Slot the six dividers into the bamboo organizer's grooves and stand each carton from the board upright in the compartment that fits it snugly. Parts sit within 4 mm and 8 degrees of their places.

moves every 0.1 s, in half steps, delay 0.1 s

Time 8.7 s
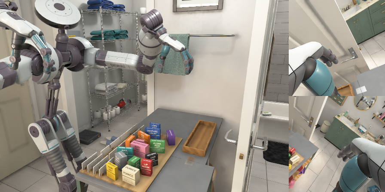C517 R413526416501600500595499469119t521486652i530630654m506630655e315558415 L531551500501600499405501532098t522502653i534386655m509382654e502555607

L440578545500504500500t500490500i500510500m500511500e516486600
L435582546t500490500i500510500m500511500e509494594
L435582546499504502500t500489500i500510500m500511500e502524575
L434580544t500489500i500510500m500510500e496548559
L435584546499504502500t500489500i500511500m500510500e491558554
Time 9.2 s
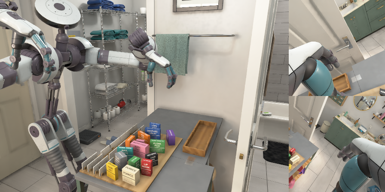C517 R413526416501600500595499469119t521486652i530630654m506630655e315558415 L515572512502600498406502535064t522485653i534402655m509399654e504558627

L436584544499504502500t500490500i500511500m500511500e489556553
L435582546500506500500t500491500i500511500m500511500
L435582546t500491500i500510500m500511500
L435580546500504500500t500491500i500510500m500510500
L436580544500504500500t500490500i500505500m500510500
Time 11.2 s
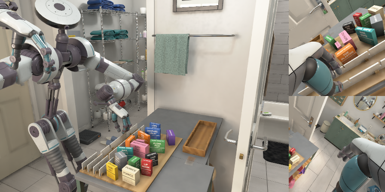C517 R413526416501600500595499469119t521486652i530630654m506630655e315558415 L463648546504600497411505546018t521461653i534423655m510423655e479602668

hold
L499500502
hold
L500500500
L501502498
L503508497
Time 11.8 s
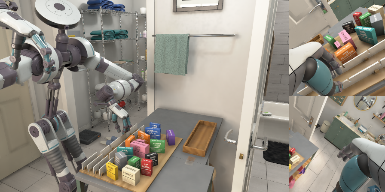C517 R413526416501600500595499469119t521486652i530630654m506630655e315558415 L463648547504600497411505546018t521461653i534423655m510423655e479602669

L502518499498500499500
L501524498
L500530500
L500534500
L499532502e493506504
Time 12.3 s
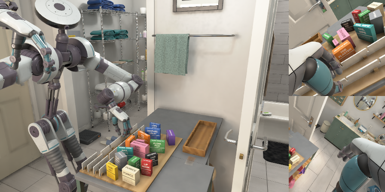C517 R413526416501600500595499469119t521486652i530630654m506630655e315558415 L464655546504600496411505546018t521461653i534423655m510423655e477605670

L498524499
L502512501
L500508500
hold
hold
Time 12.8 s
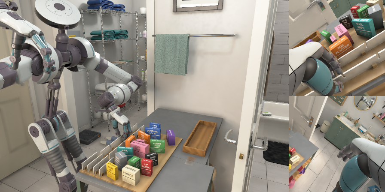C517 R413526416501600500595499469119t521486652i530630654m506630655e315558415 L464658546504600496411506546018t521461653i534423655m510423655e476605670

hold
Lt500497500i500503500m500504500
Lt500495500i500505500m500505500
Lt500495500i500505500m500505500
Lt500495500i500505500m500506500
Lt500496500i500505500m500506500
Lt500501500i500505500m500506500
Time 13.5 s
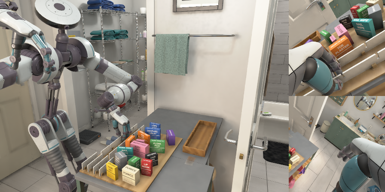C517 R413526416501600500595499469119t521486652i530630654m506630655e315558415 L464658546504600496411506546005t521455653i534430655m510430655e476605670

Lt500501500i500505500m499504500
Lt500495499i499501499m499501499
Lt501489497i499502498m499501498
Lt501487496i499502498m500503498
L500492500t501490497i499504499m500504498
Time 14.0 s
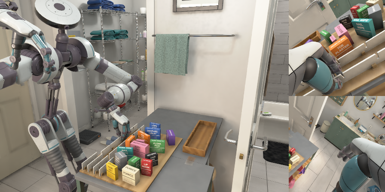C517 R413526416501600500595499469119t521486652i530630654m506630655e315558415 L464658546504600496411506546000t521453653i533433654m509433654e476605670

L500476500i499504499m500505498
L502454501
L508432500e524472490
L527422501e530456496
L559426506501500502500e530444512
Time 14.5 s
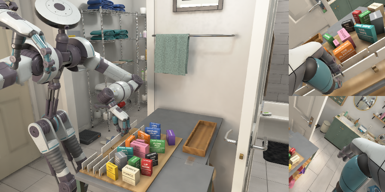C517 R413526416501600500595499469119t521486652i530630654m506630655e315558415 L465647546505600496411506546000t521453653i533433654m509433654e480600669

L587442510e521440529
L605460511503500505500e515442535
L613476513e509448536
L615486511501498504500e505454533
L613494511501498504500e505462528
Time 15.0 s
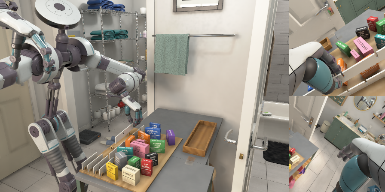C517 R413526416501600500595499469119t521486652i530630654m506630655e315558415 L491636549501600498411502545000t521453653i533433654m509433654e484586677

L613494511501500502500e505466520
L613500513501500502500e504472516
L613498513501500502500e506476510
L615498513501498504500e508476502
L613500511501500504500e509480496
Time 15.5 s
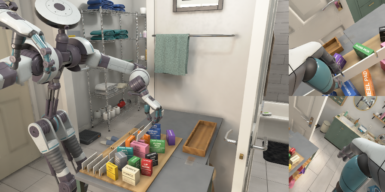C517 R413526416501600500595499469119t521486652i530630654m506630655e315558415 L517635552498600500411498545000t521453653i533433654m509433654e486579680

L615500511501500502500e511482491
L613500511501500502500e513484485
L613502511501498504500e514486479
L613498511501498502500e515488475
L613500511501500502500e517490469
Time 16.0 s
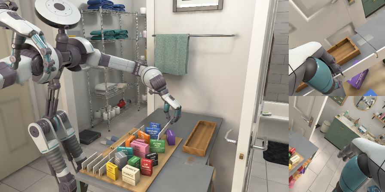C517 R413526416501600500595499469119t521486652i530630654m506630655e315558415 L546635555493600502411493545000t521453653i533433654m509434654e490575675

L611502512501500502500e518490466
L613504511e520492460
L611510510502500501500e519496453
L603520510502500501500e518502449
L589528508e513506452
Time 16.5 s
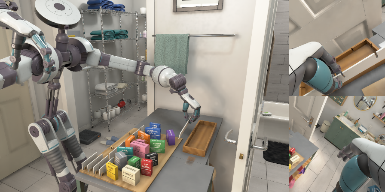C517 R413526416501600500595499469119t521486652i530630654m506630655e315558415 L577637559490599504411489545000t521453653i533433654m509434654e495573664

L560538506e508512463
L529540502501500498500e502514478
L508530502
hold
L498504499t500491497m499504498
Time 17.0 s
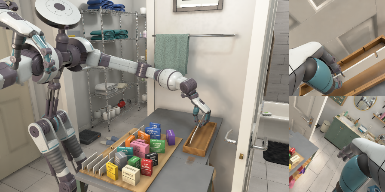C517 R413526416501600500595499469119t521486652i530630654m506630655e315558415 L586645560490599504411489544000t521453653i533433654m509434654e496575659

hold
hold
hold
L497504503499502498500
L492510506497504495500
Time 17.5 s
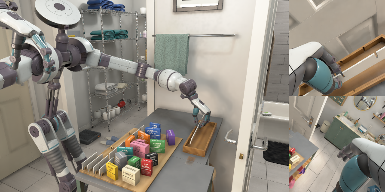C517 R413526416501600500595499469119t521486652i530630654m506630655e315558415 L586645559490599504411490544000t521453653i533433654m509434654e495576659

L492518506497504495500
L495520503
L499518502499500498500
L502512499
L505506497
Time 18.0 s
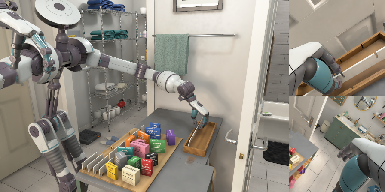C517 R413526416501600500595499469119t521486652i530630654m506630655e315558415 L585649560494600502412494546000t521453653i533433654m509434654e494578661

L505504495
L505504497
L503506497499500498500
L497506497497500497500
L490506499
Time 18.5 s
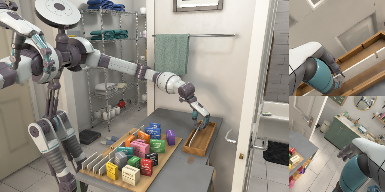C517 R413526416501600500595499469119t521486652i530630654m506630655e315558415 L585651559495600501412495546000t521453653i533433654m509433654e494579660

L491504502498500501500
L496506501498500501500
L501506498498500499500
L502506499497500497500
L502504499496500493500
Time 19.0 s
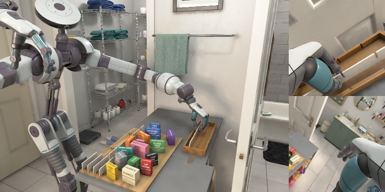C517 R413526416501600500595499469119t521486652i530630654m506630655e315558415 L585652560496600499411497546000t521454653i533433654m509434654e493580662

L500504500493500488500
L495504505490500483500
L490506507488500482500
L492506506493500488500
hold
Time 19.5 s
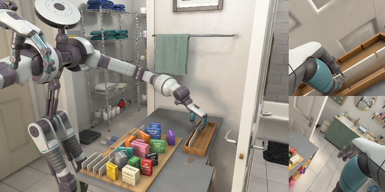C517 R413526416501600500595499469119t521486652i530630654m506630655e315558415 L584653560507599493412510546000t521454653i533433654m509434654e489584669

hold
hold
L500508500t499490497
L500516500498500501500
L499520502e500502500
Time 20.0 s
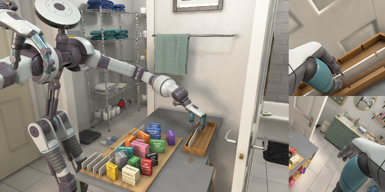C517 R413526416501600500595499469119t521486652i530630654m506630655e315558415 L584655560508599492412511546000t520454653i533433654m509434654e489585669

L500514500
hold
hold
hold
hold
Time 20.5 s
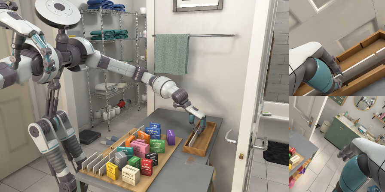C517 R413526416501600500595499469119t521486652i530630654m506630655e315558415 L584656560508599491412511546000t520453653i533433654m509434654e489585668

Lt500493498i500503499m500503499
Lt500498500i500501500m500501500
Lt500501500i500499500m500499500
hold
Li500499500m500499500
Lt500501500i500499500m500499500
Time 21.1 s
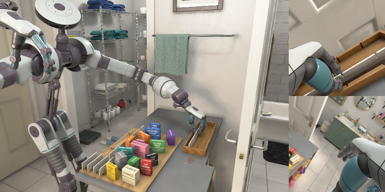C517 R413526416501600500595499469119t521486652i530630654m506630655e315558415 L584656560508599491412511546003t520455653i533432654m509432654e489585668

Lt500503500i500497500m500497500
Lt500504500i500496500m500497500
Lt500505500i500497500m500497500
hold
L499498502t500505500
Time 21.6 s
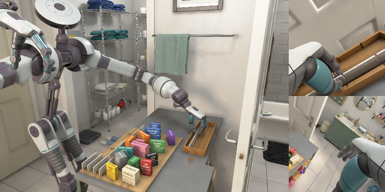C517 R413526416501600500595499469119t521486652i530630654m506630655e315558415 L584656560508599491412511546008t520457652i533428654m509428654e489585668

L499484502
L498466501t499506501
L490440499
L476424497t500499501i500499500m500498500
L443432490t501496500e495474532
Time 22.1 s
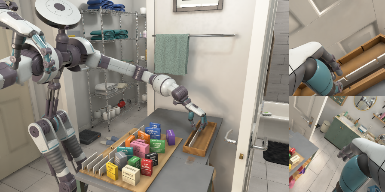C517 R413526416501600500595499469119t521486652i530630654m506630655e315558415 L583648560508599491412511546014t520462653i533428654m509428654e489581672

L409454485502500501500i500499500e490484537
L389476481t501498500i500499500e486498536
L383490480503500503500e484508529
L383496480e484512520
L383498480e485512517
